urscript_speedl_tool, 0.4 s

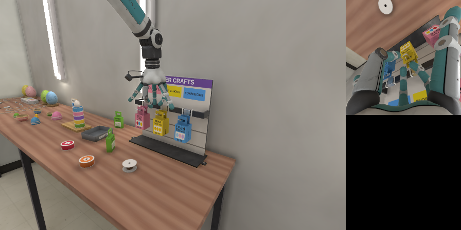R -73 164 702, 5 100 9, 53 -10 84, 31, tips 0 -24 147, 108 -35 134, 14 19 147, -13 19 147, -112 -36 130. Base. Camera 422, 1 29 96, 100 -4 0

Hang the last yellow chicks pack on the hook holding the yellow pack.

speedl(in_tool([0.001, -0.136, -0.081, 0.01, -0.01, 0.00]), a=5)
rq_move(191)
set_thumb([0.000, 0.000, 0.000])
set_index([0.000, 0.000, 0.000])
set_middle([0.000, 0.000, 0.000])
set_ring([0.000, 0.000, 0.000])
set_little([-0.003, 0.000, -0.003])
set_base([0.000, 0.000, 0.000])
